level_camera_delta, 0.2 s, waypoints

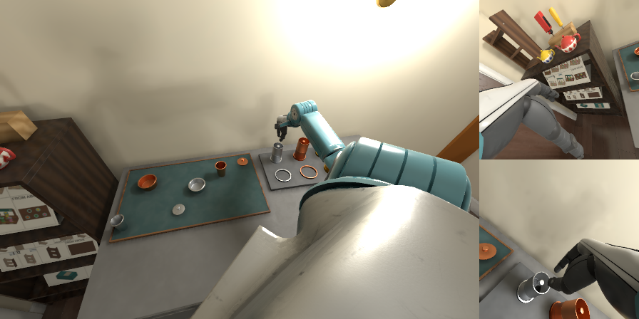R 182 522 666, -1 100 4, -15 -5 99, 6, tips 15 32 125, 15 62 126, 6 43 72. L -538 316 15, 0 100 0, 79 0 -62, 96, tips 15 12 123, 21 -106 124, 4 -106 125. Base. Head -52 45. Camera 1486, 0 71 71, 100 0 0

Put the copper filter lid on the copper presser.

R492495500500499500510t500492500i500508500m500500502 L500500500 E500500
